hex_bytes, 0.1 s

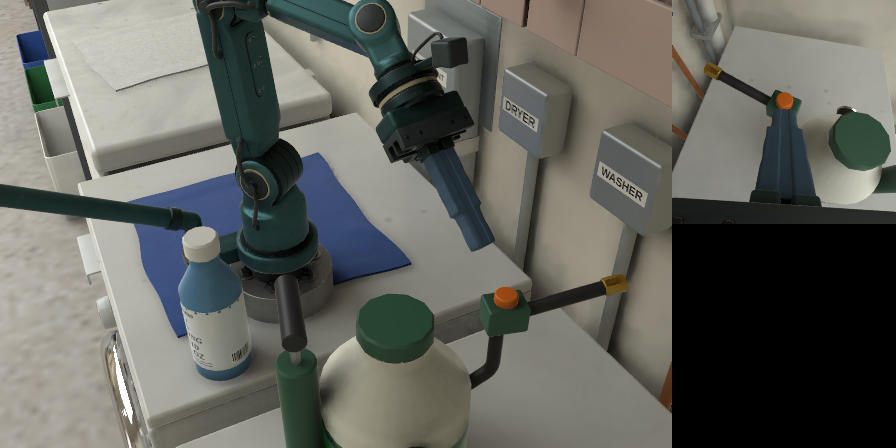R 115 416 537, 38 64 -67, -87 0 -49, 0. Camera 702, -3 59 80, 100 4 0

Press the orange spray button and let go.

8478028A7800800800FFF
